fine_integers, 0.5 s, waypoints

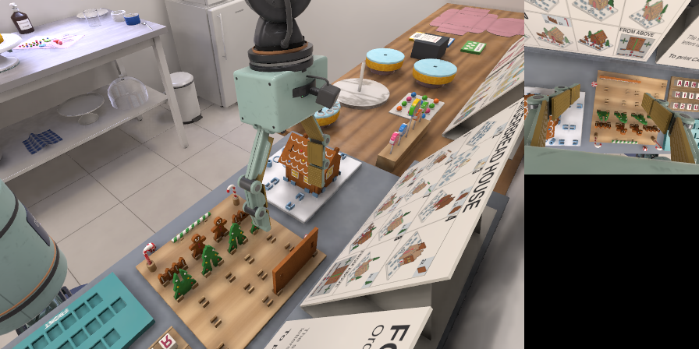R 488 -634 1071, -10 -15 -98, -100 1 9, 142. Base. Camera 178 -880 1494, 52 53 -67, 67 -74 -6
48815,-63359,107085,20895,-21030,622,14245,0,0,0

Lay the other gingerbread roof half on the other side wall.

45602,-65342,102119,21146,-21453,1806,14244,20,4,3
